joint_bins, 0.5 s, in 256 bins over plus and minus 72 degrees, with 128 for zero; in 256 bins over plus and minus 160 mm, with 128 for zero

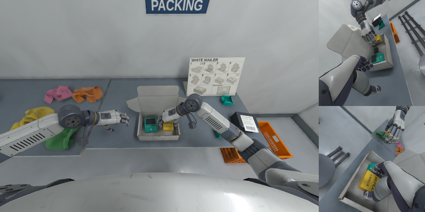R joints 28 31 -44 112 67 -78 -38, 410 -52 914, 0 0 -100, -2 100 0, 55, tips 15 12 124, 20 81 125, 4 82 125, -12 82 121, -28 78 109. L joints 12 75 -33 132 76 -44 -23, 378 212 964, 10 -5 -99, -41 91 -8, 62, tips 15 -8 124, 21 -86 125, 4 -86 125, -13 -86 121, -27 -89 109. Torso joints 781. Base. Head 0 53. Camera 124 0 1484, 60 0 -80, 0 -100 0

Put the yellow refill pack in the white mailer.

119 125 125 113 123 140 113 107 128 128 128 128 128 128 128 128 128 128 128 128 128 128 128 128 128 128 128 128 128 128 165 128 128 128 128 128 128 128 128 128 128 128 128 128 128 128 128 128 128 128 128 128
